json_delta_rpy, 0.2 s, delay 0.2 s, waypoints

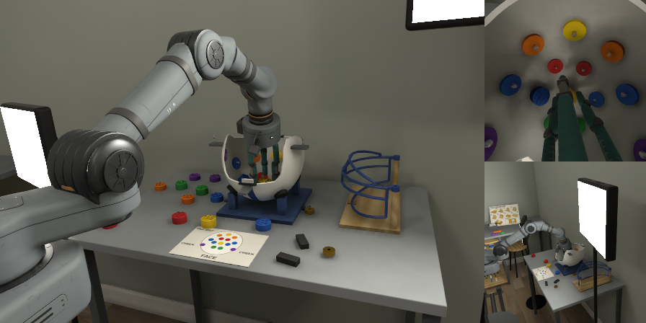R 752 -144 81, 33 11 -94, 71 -68 17, 47. Base. Camera -196 -488 437, 88 38 -29, 38 -92 -7

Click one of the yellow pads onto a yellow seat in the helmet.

{"arm": {"position": {"x": -1.8, "y": -0.8, "z": -10.0}, "rotation": {"roll": -0.2, "pitch": 0.4, "yaw": -0.7}, "grip": 0.33}, "base": {"forward": 0.0, "left": 0.3, "turn_left": 0.1}}
